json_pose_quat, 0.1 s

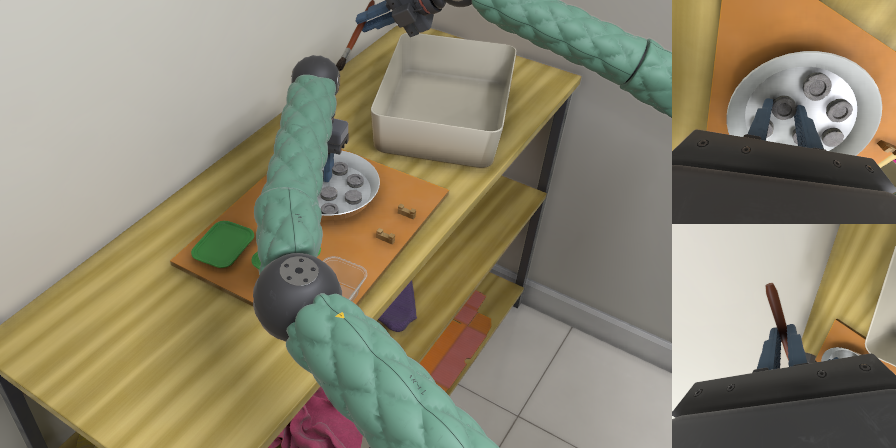R 1070 -294 259, 73 44 -52, -34 -43 -84, 11. L 993 -106 32, 0 0 -100, -88 -47 0, 32. Camera 72 632 972, 56 -48 -67, -65 -76 0
{"right": {"position": [1.070, -0.294, 0.259], "rotation": [0.400, -0.797, 0.352, -0.283], "gripper": 0.011}, "left": {"position": [0.993, -0.106, 0.032], "rotation": [0.000, -0.858, 0.514, 0.002], "gripper": 0.032}}

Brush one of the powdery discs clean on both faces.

{"right": {"position": [1.071, -0.294, 0.259], "gripper": 0.000}, "left": {"position": [0.993, -0.106, 0.047], "rotation": [0.000, -0.858, 0.514, 0.001], "gripper": 0.026}}
